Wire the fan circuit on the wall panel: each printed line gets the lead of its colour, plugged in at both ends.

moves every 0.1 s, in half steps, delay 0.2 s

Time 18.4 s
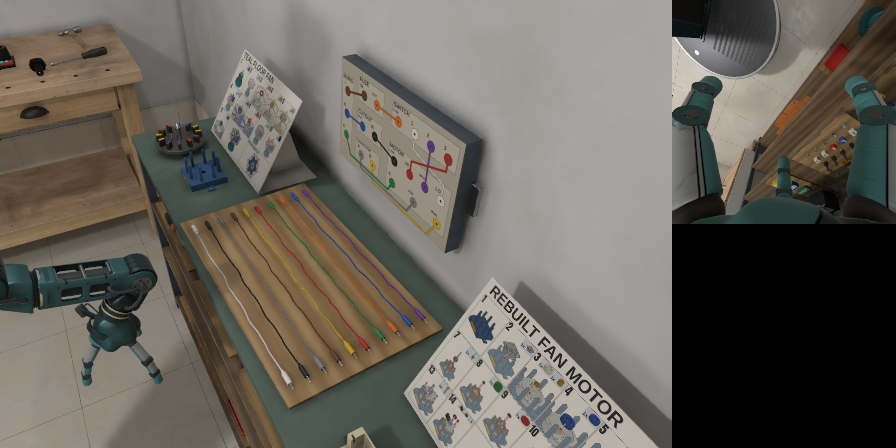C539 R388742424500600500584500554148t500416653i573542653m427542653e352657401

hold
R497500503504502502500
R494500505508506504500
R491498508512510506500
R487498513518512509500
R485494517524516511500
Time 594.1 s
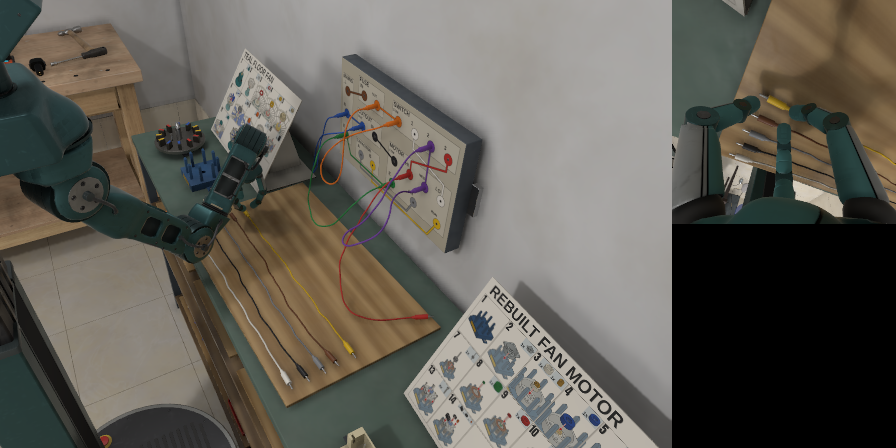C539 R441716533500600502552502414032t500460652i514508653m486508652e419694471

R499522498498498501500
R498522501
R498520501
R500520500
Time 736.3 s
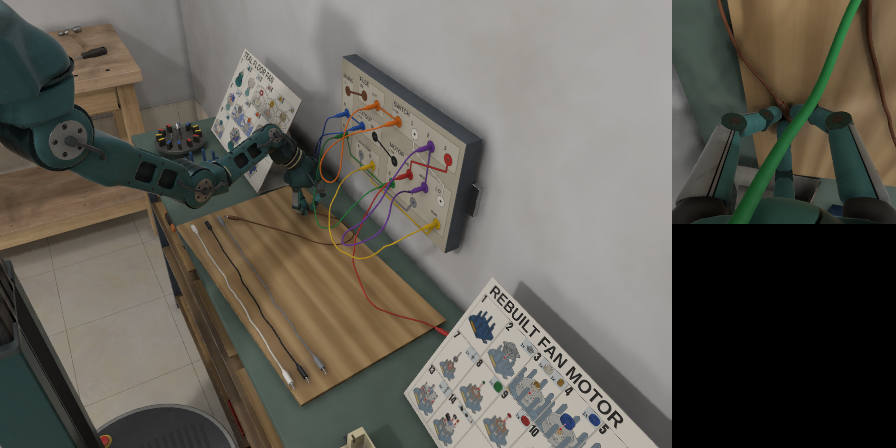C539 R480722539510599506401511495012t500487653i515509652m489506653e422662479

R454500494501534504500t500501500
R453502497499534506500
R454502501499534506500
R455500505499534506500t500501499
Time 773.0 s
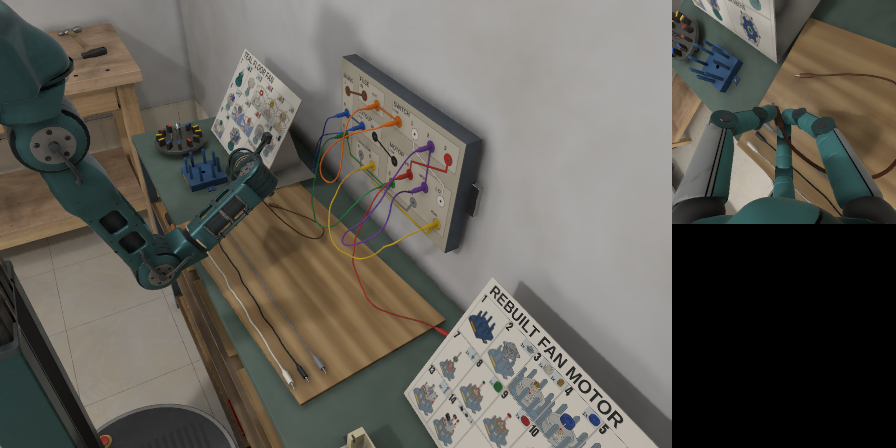C539 R447692521497580560553552433005t500481651i505503653m493504654e409684442

R514460486495514465500
R514460489495516465500
R514460489498516466500
R515462490499516464500
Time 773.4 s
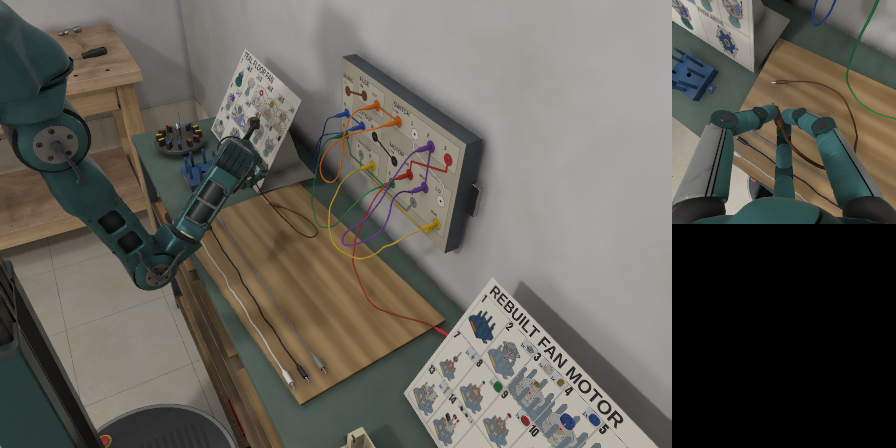C539 R451683518524580555556534425005t500481651i505503653m493504654e407685442

R515464490499518464500
R517464492499518464500
R518462493502516465500
R518462493504516466500
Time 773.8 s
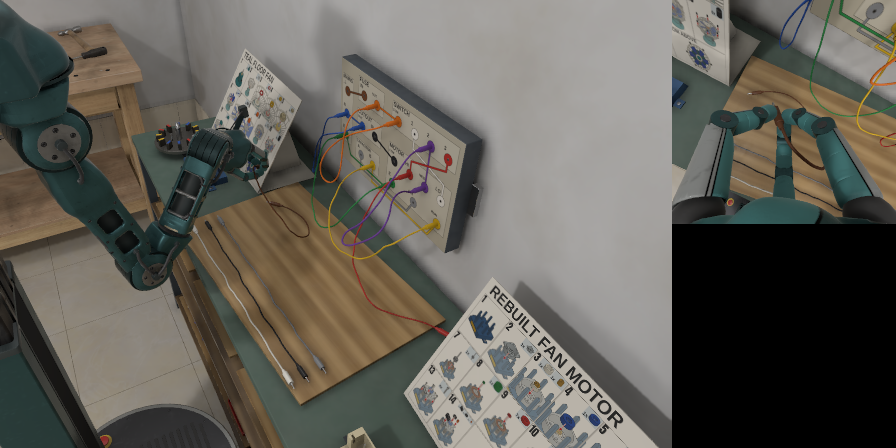C539 R455675515550572548553519417005t500481651i505503653m493504654e403685442

R519464495504518466500
R520464496505518465500
R523464497505518465500
R523462497505518465500
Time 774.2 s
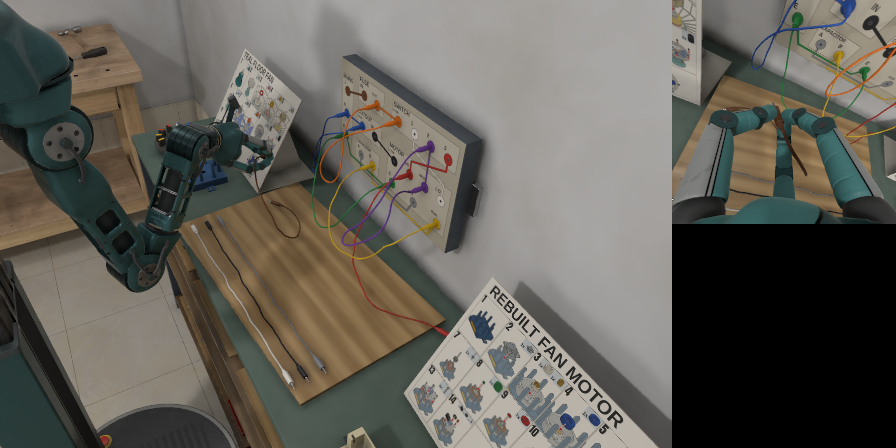C539 R459666513572556541545507411005t500481651i505503653m493504654e400686441

R526462500508518465500
R530462502508516465500
R532462502508516465500
R537460504509518467500
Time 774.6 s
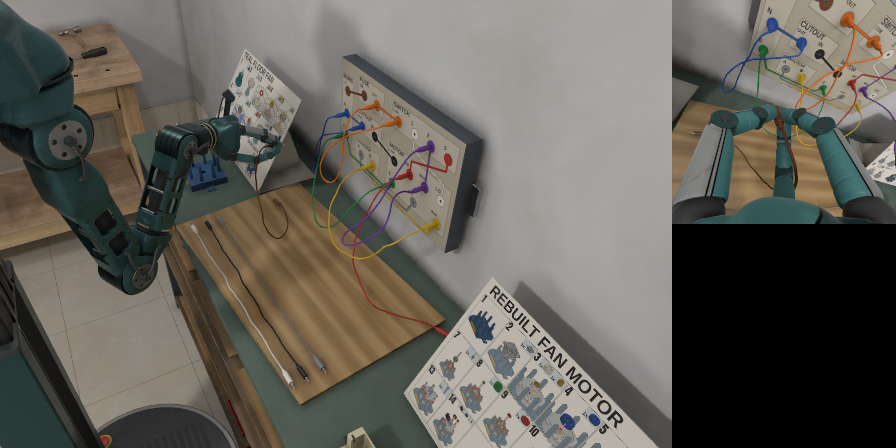C539 R465658513588534532534501406005t500481651i505503653m493504654e396687440

R542460510510518468500
R552456517509514472500
R564452522507512477500
R580454528t500505498i489493493m514492492
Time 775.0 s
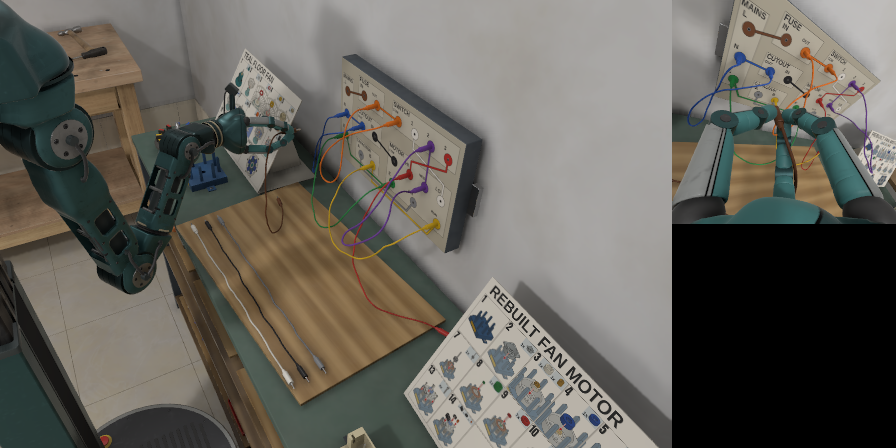C539 R473648513597510522522499402005t500481651i505503653m493504654e396687441

R587460535502502496500t500506498i488493493
R584470537t500507497i486492491m516491490
R573482536t500509496i485491490m517490489
R554492528i484491490m518490489
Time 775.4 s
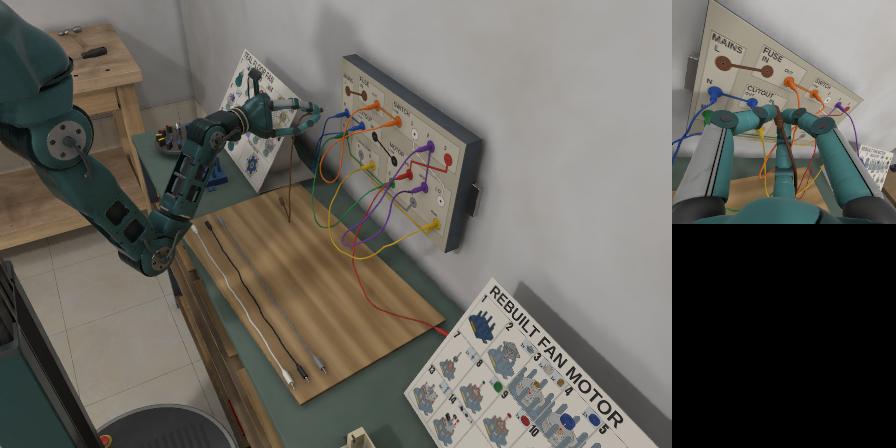C539 R489639518599499516516500401005t500481652i505503653m493504654e406683451

R538496521t500509496
R519500511
Ri484491489m518490488
R500500500
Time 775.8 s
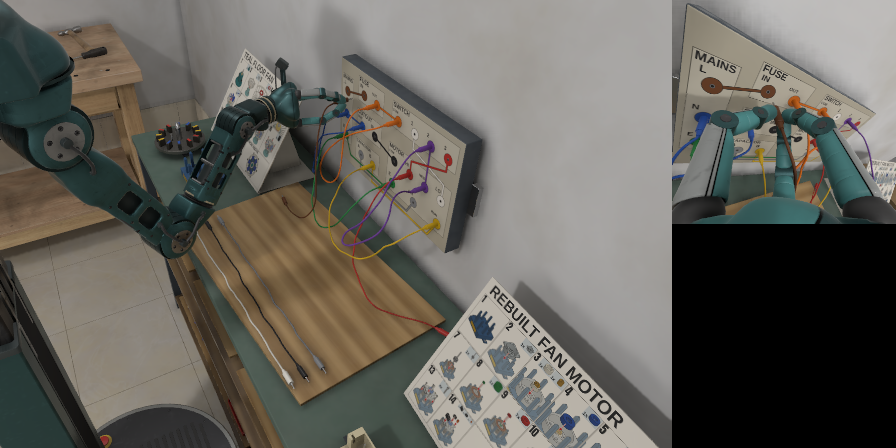C539 R502636524599499516516500401005t500481652i505503653m493504654e414678458

hold
hold
hold
hold
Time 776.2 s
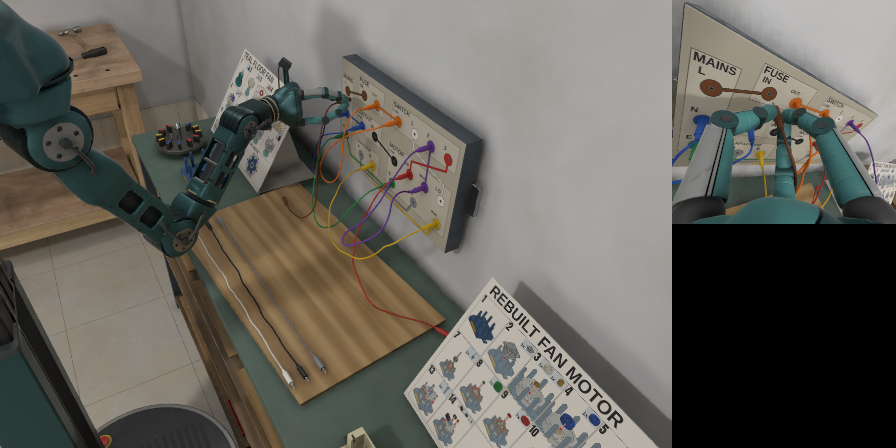C539 R503636525599499517517500401005t500481652i505503653m493504654e415678458

hold
R513496507498498501500
R524496514498498504500
R524496514498498504500
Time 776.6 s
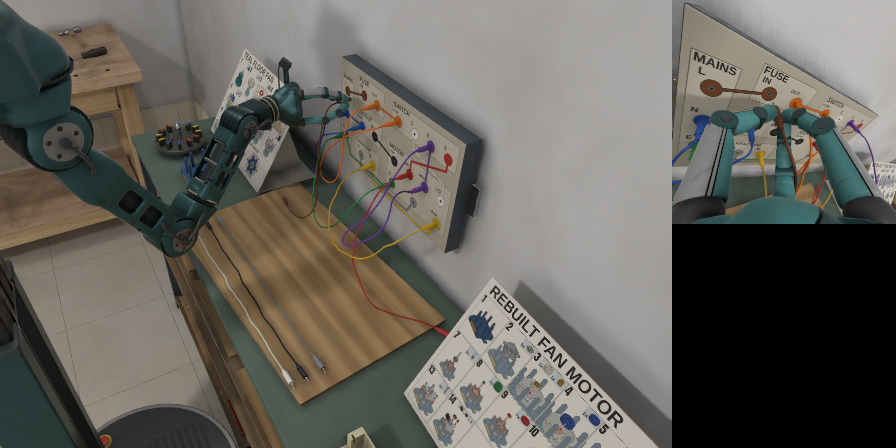C539 R503636525599499517517500401005t500481652i505503653m493504654e415678458

R517500512
R512502506
R510504502
R508502504
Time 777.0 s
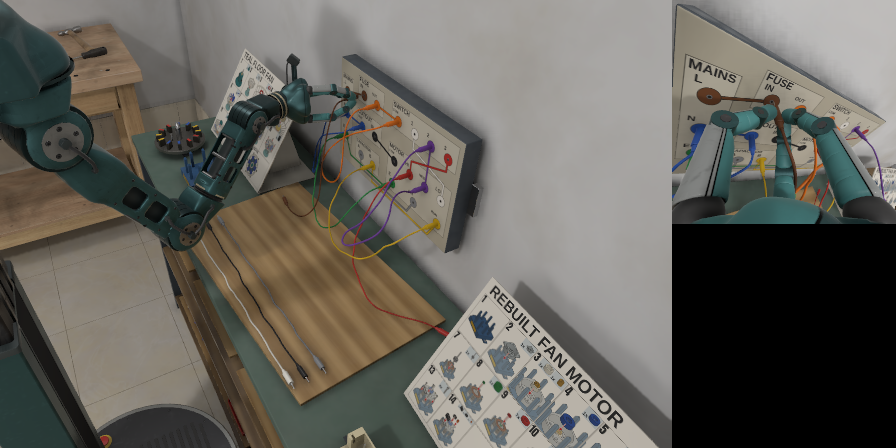C539 R507636527598501518518499402005t500481652i505503653m493504654e418675461

R509498505
R507498505
R505500503t500509496
hold
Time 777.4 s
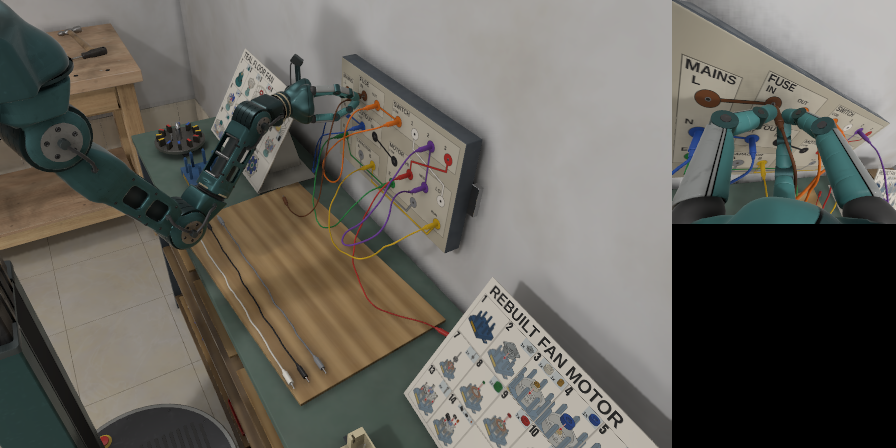C539 R509636528598501518518499402004t500482651i505503653m493504654e419675461

hold
hold
R510502502t500516493i476486482m526485481
R515502506t500524486i467481469m535480468
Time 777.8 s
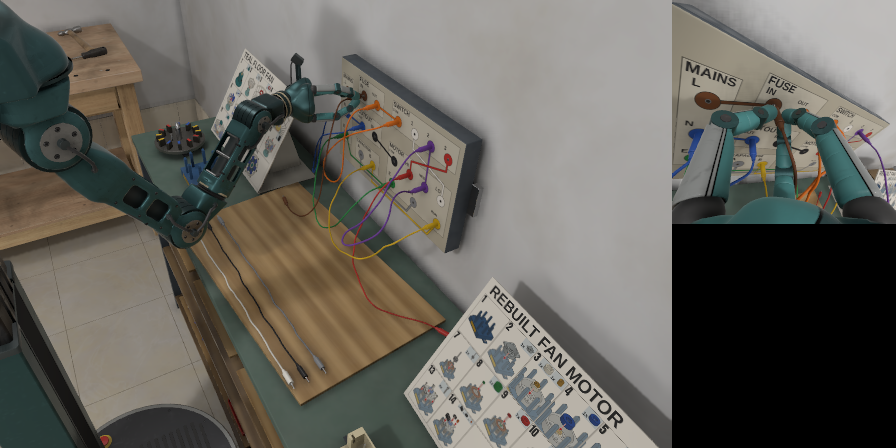C539 R509636528598501518518499402004t500482651i505503653m493504654e420674462

R519502508t500524486m536479467
R518502506i467481469
R521502506
R525504508
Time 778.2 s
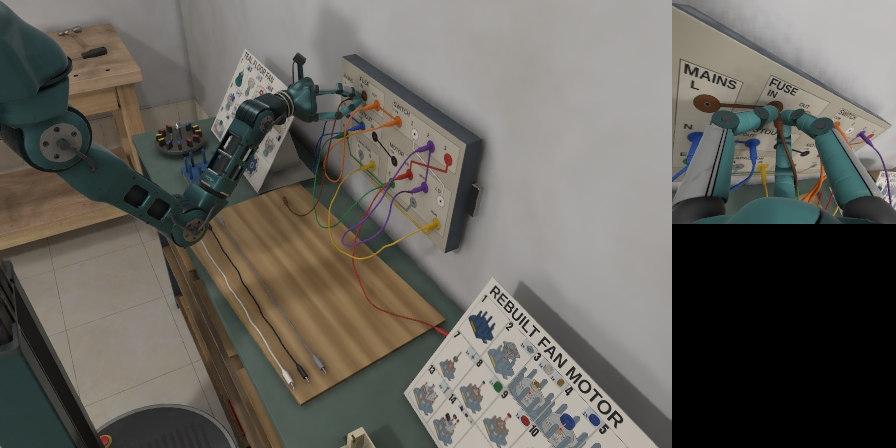C539 R510636529598501518518499402001t500483651i503502652m494503653e421674462

R529504510
R526504510
R522506508
R519514508t500514492i471483472m537479466
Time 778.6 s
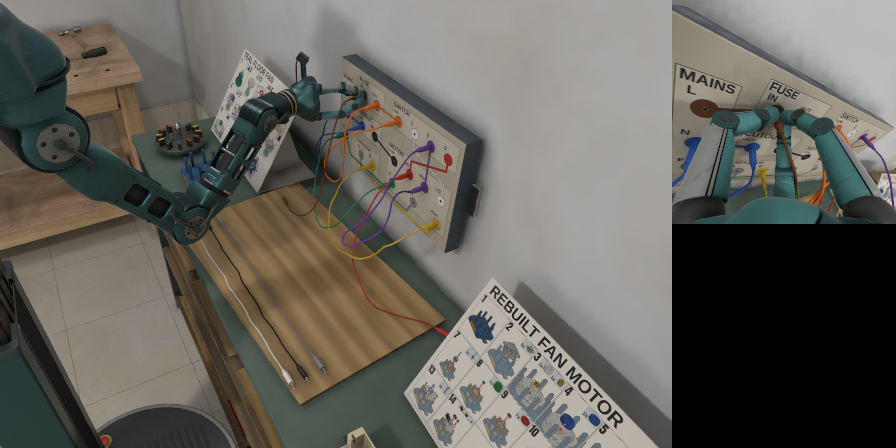C539 R512635530598501519519500402000t500486649i503501652m493504654e422673463

hold
Rt500514492
Rt500491506i500500502m506496498
Rt500494505i499499501m507496498
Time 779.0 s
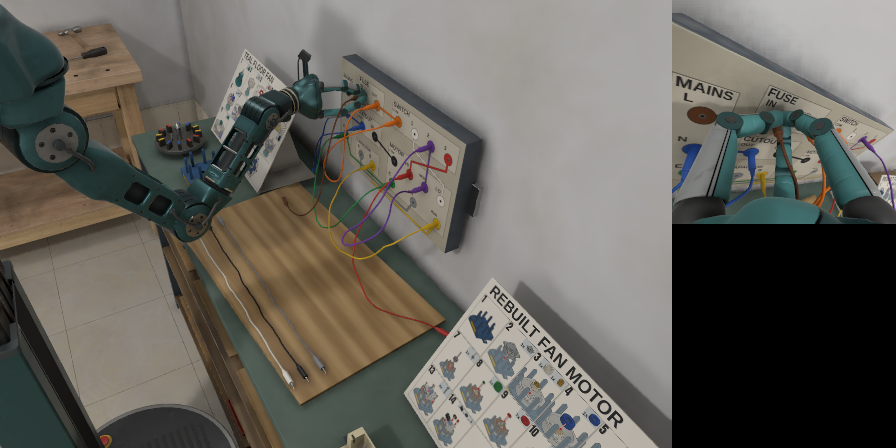C539 R513634530598500518518500402000t500491647i501501651m493504654e423672464

hold
Rt500500502
R521514506t500501502
R518514506t500502502
R510514502t500503501
R502514499t500504501
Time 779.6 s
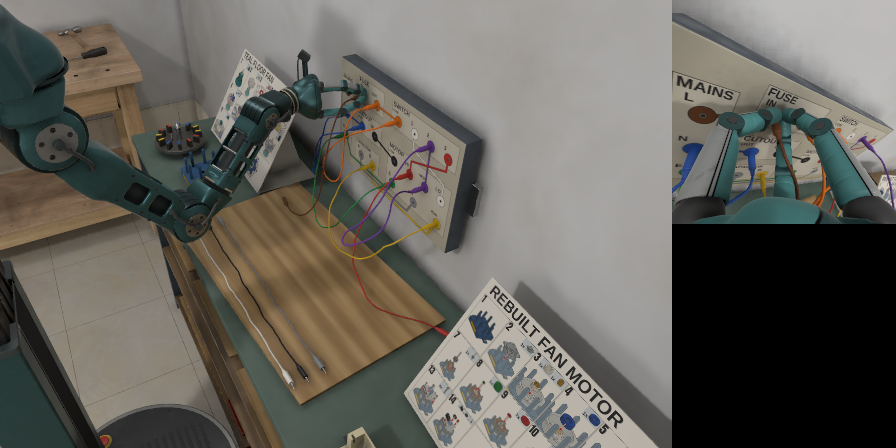C539 R513634530598500518518500402000t500488651i505503655m493504655e423672464

R499514496t500505500
R497514497t500506500
Rt500508499
Rt500509498
